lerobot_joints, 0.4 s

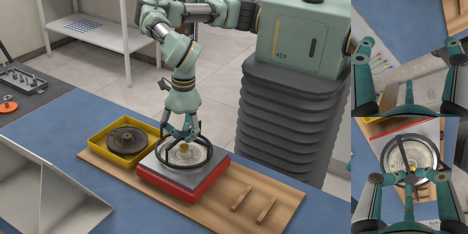R joints 103 27 -100 89 -111 105 73, 541 -133 152, 0 0 -100, -69 72 0, 25, tips 0 -17 144, 20 10 145, -20 10 145. L joints 110 52 -95 82 -125 128 -104, 528 369 239, 0 0 -100, 0 -100 0, 142, tips 0 82 147, 71 -41 147, -71 -41 147. Torso joints 355. Base. Camera 1244 338 779, -68 -48 -56, -57 82 0
{"right_j1.pos": 103.2, "right_j2.pos": 27.5, "right_j3.pos": -99.8, "right_j4.pos": 88.6, "right_j5.pos": -111.4, "right_j6.pos": 104.9, "right_j7.pos": 72.9, "right_grip.pos": 17, "right_thumb_x.pos": 0.0, "right_thumb_y.pos": -16.8, "right_thumb_z.pos": 143.5, "right_index_x.pos": 19.7, "right_index_y.pos": 9.7, "right_index_z.pos": 145.5, "right_middle_x.pos": -19.8, "right_middle_y.pos": 9.7, "right_middle_z.pos": 145.2, "left_j1.pos": 110.0, "left_j2.pos": 51.5, "left_j3.pos": -94.6, "left_j4.pos": 82.3, "left_j5.pos": -125.1, "left_j6.pos": 128.4, "left_j7.pos": -104.5, "left_grip.pos": 100, "left_thumb_x.pos": 0.0, "left_thumb_y.pos": 82.0, "left_thumb_z.pos": 146.6, "left_index_x.pos": 71.1, "left_index_y.pos": -41.0, "left_index_z.pos": 146.5, "left_middle_x.pos": -71.1, "left_middle_y.pos": -41.1, "left_middle_z.pos": 146.5, "t1.pos": 354.6, "forward.pos": 0.0, "left.pos": 0.0, "turn_left.pos": 0.0}

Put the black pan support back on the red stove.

{"right_j1.pos": 103.3, "right_j2.pos": 27.7, "right_j3.pos": -99.8, "right_j4.pos": 88.8, "right_j5.pos": -111.3, "right_j6.pos": 104.9, "right_j7.pos": 72.9, "right_grip.pos": 7, "right_thumb_x.pos": 0.0, "right_thumb_y.pos": -1.9, "right_thumb_z.pos": 135.3, "right_index_x.pos": -9.3, "right_index_y.pos": -1.3, "right_index_z.pos": 127.5, "right_middle_x.pos": 9.0, "right_middle_y.pos": -1.6, "right_middle_z.pos": 128.2, "left_j1.pos": 110.0, "left_j2.pos": 51.6, "left_j3.pos": -94.6, "left_j4.pos": 82.3, "left_j5.pos": -125.1, "left_j6.pos": 128.4, "left_j7.pos": -104.5, "left_grip.pos": 100, "left_thumb_x.pos": 0.0, "left_thumb_y.pos": 82.0, "left_thumb_z.pos": 146.6, "left_index_x.pos": 71.1, "left_index_y.pos": -41.1, "left_index_z.pos": 146.5, "left_middle_x.pos": -71.1, "left_middle_y.pos": -41.1, "left_middle_z.pos": 146.5, "t1.pos": 354.7, "forward.pos": 0.2, "left.pos": 0.0, "turn_left.pos": 0.0}
